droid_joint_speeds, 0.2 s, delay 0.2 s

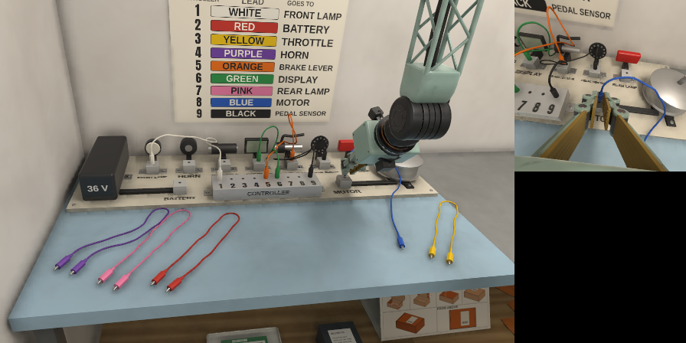R joints -36 52 129 36 -46 0, 736 341 936, 71 0 -71, 0 -100 0, 11. Torso joints 252. Base. Camera -120 771 1414, 86 -17 -49, -16 -99 6

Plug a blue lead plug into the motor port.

[0.00, 0.07, -0.03, -0.02, -0.04, 0.03, 1.00, 0.000, 0.000, 0.000, 0.00]
